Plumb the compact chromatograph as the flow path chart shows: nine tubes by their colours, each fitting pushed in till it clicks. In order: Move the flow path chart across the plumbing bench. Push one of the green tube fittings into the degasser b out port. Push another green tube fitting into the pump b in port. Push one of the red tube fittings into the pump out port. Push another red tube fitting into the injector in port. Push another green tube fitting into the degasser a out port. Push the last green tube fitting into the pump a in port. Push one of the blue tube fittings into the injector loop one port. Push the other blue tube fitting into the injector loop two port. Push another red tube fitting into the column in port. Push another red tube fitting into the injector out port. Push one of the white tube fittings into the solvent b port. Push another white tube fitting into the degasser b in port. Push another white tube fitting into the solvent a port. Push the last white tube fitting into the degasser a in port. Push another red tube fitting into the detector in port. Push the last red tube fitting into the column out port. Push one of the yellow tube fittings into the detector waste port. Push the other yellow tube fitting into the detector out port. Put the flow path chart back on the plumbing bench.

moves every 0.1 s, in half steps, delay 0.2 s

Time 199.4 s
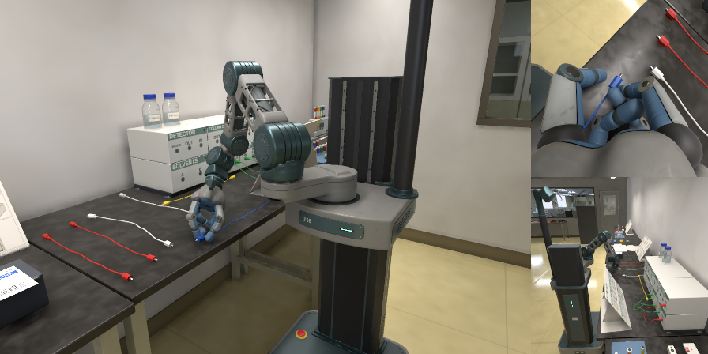C517 R449612472481572433418526551010t500459657i505500651m500487638r523500598e483501502

Rt500514502
Rt500515501
Rt500514499
Rt500518497
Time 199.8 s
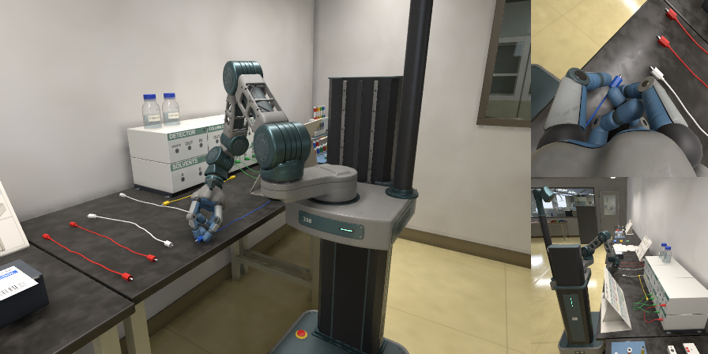C517 R449611472481572433418526551000t500470659i505500651m500487638r523500598e484501502

Rt500520495
Rt500524491
Rt500529486
Rt500530484
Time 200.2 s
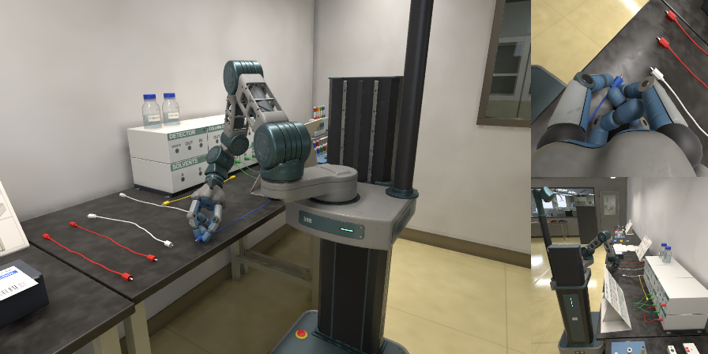C517 R450611472481571432418527551000t500473661i505500651m500487639r523500598e484501502

hold
Ri485500489
hold
Rt500529484
